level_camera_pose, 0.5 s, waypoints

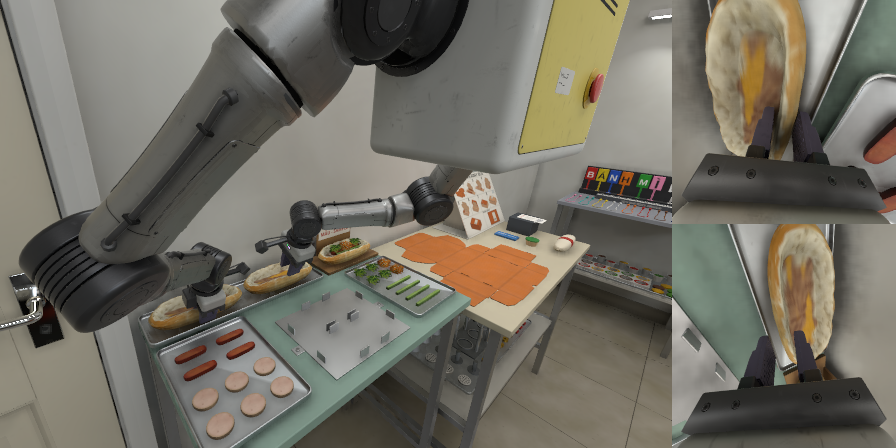R -110 428 783, -26 92 29, -61 -39 69, 27. L -300 483 641, -26 92 29, 61 39 -69, 26. Camera 514, 1 35 94, 100 -4 0
R472607446474592529439461569027 L425621410474592529561539431026

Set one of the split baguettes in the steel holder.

L425621410474592529561539431022
